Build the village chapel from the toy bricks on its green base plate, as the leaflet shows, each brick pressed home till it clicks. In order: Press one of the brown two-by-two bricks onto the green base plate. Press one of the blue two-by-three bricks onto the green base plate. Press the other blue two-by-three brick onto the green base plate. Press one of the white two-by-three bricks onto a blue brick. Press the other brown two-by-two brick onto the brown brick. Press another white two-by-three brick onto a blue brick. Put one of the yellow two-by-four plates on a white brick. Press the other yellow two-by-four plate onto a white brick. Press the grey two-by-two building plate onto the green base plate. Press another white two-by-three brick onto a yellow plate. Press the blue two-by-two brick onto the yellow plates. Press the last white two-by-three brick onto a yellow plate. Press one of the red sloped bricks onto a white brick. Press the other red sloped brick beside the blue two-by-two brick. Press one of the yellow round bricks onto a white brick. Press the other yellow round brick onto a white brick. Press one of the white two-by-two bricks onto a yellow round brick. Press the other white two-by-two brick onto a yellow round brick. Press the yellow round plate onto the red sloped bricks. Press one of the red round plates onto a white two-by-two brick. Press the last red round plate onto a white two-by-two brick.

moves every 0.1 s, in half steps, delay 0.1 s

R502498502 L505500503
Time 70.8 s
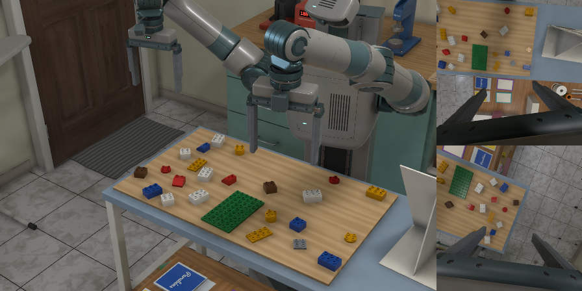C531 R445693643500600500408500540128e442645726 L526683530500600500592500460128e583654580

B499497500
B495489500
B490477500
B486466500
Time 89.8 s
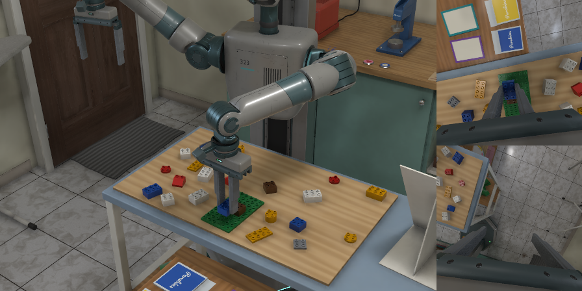C531 R397693695500600500409500540128e394645778 L494745565501600500423501563030e566670610

L504498501
hold
hold
hold
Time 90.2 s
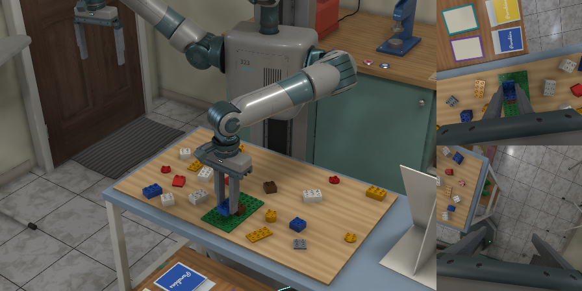C531 R397693695500600500409500540128e394645778 L494745565500600500422500563030e567670610

hold
L504496499
hold
hold
L502498502
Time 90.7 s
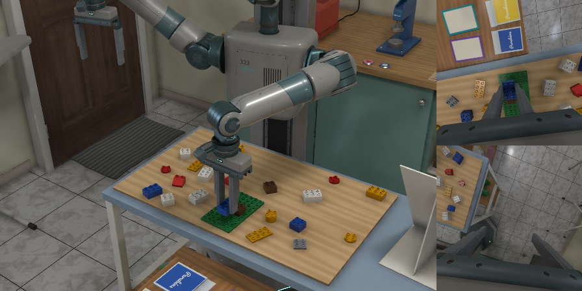C531 R397693695500600500409500540128e394645778 L494744564500600500422500563030e567670610

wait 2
L502518502
L502534500500498500500
L504538501
L504526501
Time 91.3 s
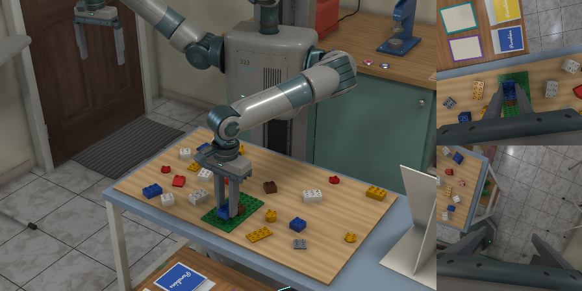C531 R397693695500600500409500540128e394645778 L494748564500600500422500562030e566671609

L505514503
L505508503
L503506506
L501504506
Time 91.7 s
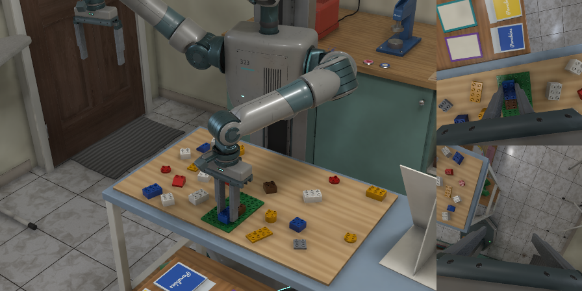C531 R397693695500600500409500540128e394645778 L494751565500600500422500562030e567673608

L503502506
L505502503
L508502501
L508504499
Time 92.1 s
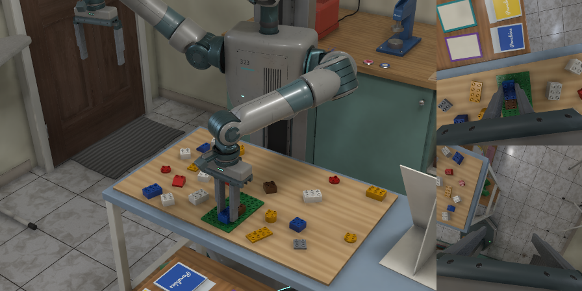C531 R397693695500600500409500540128e394645778 L494751565500600500422500562030e567672608

L506504499
L502508502e488502502
L500516502
L500526502
